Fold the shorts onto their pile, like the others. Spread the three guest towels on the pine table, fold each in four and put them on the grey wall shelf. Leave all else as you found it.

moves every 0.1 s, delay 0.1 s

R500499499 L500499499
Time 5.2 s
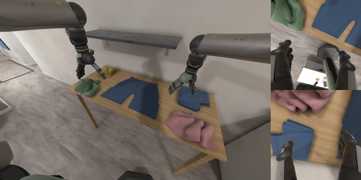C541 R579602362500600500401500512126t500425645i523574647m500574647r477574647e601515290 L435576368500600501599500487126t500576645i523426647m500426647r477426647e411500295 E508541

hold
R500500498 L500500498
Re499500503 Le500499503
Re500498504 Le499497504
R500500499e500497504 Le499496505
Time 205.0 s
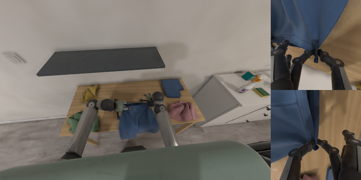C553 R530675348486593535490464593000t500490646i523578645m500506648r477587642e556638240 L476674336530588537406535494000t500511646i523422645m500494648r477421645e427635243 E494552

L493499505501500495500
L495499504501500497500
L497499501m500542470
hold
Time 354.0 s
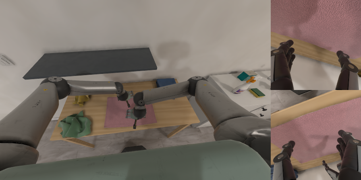C553 R502674317490596527401487508120t500430645i523568647m500568647r477568646e575584319 L481676364499586551407518469120t500570645i523432647m500431647r477431647e420574306 E494552

R486503490504490495500e463486507 L512499500502510509500
R489502492503493496500e471490504 L509499500502507507500
R492501494502495497500e480494502 L506499499501505504500
R497500497501497498500e490497500 L503499499501502502500
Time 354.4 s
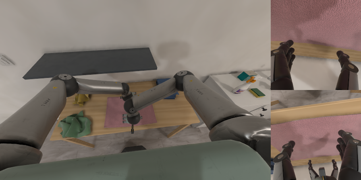C553 R496676312493594533401497489120t500430645i523568647m500568647r477568646e559579322 L487676365495583555401503486120t500570645i523432647m500431647r477431647e429573308 E494552

L501499499
R500500499 L501500498500500500500
hold
L500499499
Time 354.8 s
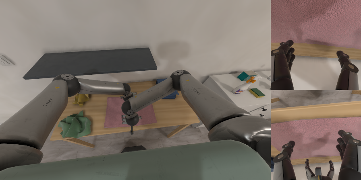C553 R495676312494594533401498486120t500430645i523568647m500568647r477568646e556578322 L488676365495583556401502488120t500570645i523432647m500431647r477431647e430573309 E494552

Lt500501500i500495498r500495498
Lt500503500i500487495m500498500r500483494
Lt500505500i500476490m500496500r500477490
Lt500505500i500476488m500495500r500477488
Li500481489r500485490
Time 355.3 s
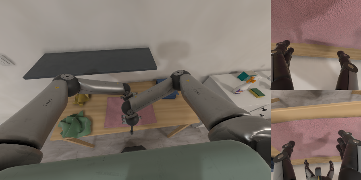C553 R495676312494594533401498486120t500430645i523568647m500568647r477568646e556578322 L488676365495583556401502488125t500572645i523419643m500429647r477417642e430573309 E494552

Lr500490493
Li500493494r500493495
Li500495496
Lr500497497
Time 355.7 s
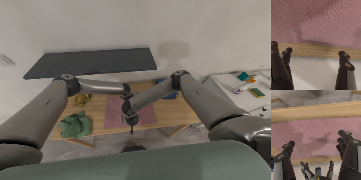C553 R495676312494594533401498486120t500430645i523568647m500568647r477568646e556578322 L488676365495583556401502488126t500576645i523401632m500426647r477401632e430573309 E494552

Rt500499500i500506498m500501500r500506499
Rt500497500i500515495m500503500r500513496
Rt500495500i500526489m500504500r500526489
Rt500495500i500526486m500504500r500524488 Lr500499500
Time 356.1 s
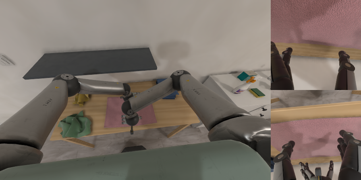C553 R495676312494594533401498486122t500429645i523574645m500570647r477573645e556578322 L488676365495583556401502488126t500575645i523397629m500426647r477398629e430573309 E494552

Ri500519488r500519489
Ri500510492r500510493
Ri500506495r500507494
hold
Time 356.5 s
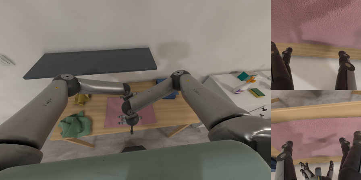C553 R495676312494594533401498486126t500424645i523600631m500574647r477598633e556578322 L488676365495583556401502488126t500575645i523397629m500426647r477397629e430573309 E494552

Rt500502500m500498500 Lt500498500m500502500
Rt500506500m500495500e499496501 L500500499t500495500m500505500
R500501498t500508500m500492500e497494502 L500501499499500500500t500492500m500508500
R500502498t500510500m500490500e498497501 L500502499498500500500t500490499m500510499
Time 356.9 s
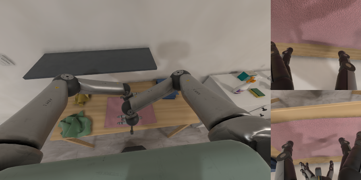C553 R495676312494594533401498486126t500427645i523603629m500571647r477602629e556578322 L488676365495583556401502488126t500573646i523397629m500428647r477397629e430573308 E494552

R500502499t500510499m500490499e501501500 L500502499498500500500t500490499m500510499
R500503499499500500500t500509499m500490499e502501500 L500502499497500500500t500492499m500510499
R501504499t500507499m500490499 L500503499497500500500t500493500m500510500
R500504499t500506500m500495500 L500504500497500499500t500494500m500505500
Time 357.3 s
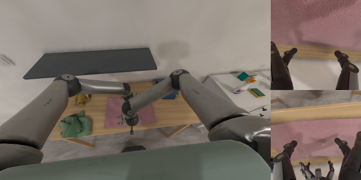C553 R495678311494594533401498486102t500438645i523603629m500558647r477602629e555577322 L488678365495585553401501488103t500562645i523397629m500441647r477397629e430574309 E494552

R500504498t500506500m500495500 L500504500497500499500t500493500m500506500
R500504498t500506500m500498500 L500504499497500500500t500493500
R500504498499500500500t500503501i500498502m500487500r500499501 L500504499497500500500t500498501i500501501m500512501r500501501
R500504498t500498500i500500501m500498500r500501500 L500504499497500500500t500503500m500501500r500501500
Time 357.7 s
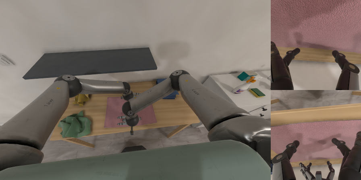C553 R495679311494594532401498486090t500444645i523603629m500552646r477602629e555578322 L488680365495587549401501488089t500555645i523397629m500449646r477397629e431575308 E494552

R500504498t500501500 L500504499497500500500t500501500m500499500
R501504498499500499500t500502499m500502500 L500504498497500500500t500496499r500499499
R500504499t500504500m500502500r500499501 L500504499497500500500r500496496
R500503499t500503500i500501499 L500504499497500499500i500500499r500496496
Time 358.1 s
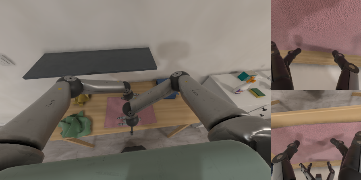C553 R495682311495595531401499487085t500445645i523602630m500549646r477603628e555579322 L488682365495589545401501488087t500555645i523398630m500451647r477401632e432576308 E494552

R500503499i500502498 L500503499498500499500t500499500r500496496
R500502499 L499501500498500500500i500499499
R500501498 L500500499i500496496
L500500499i500496496
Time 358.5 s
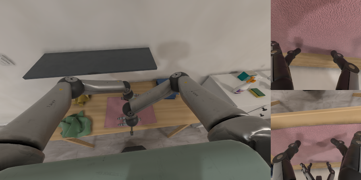C553 R495683311495595531401499487084t500448645i523601631m500549646r477603629e555580321 L488684365496591541401501488084t500552645i523401632m500450647r477400632e433577308 E494552

hold
Li500498498
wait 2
R500502499 L500501499
R500504499 L500504499
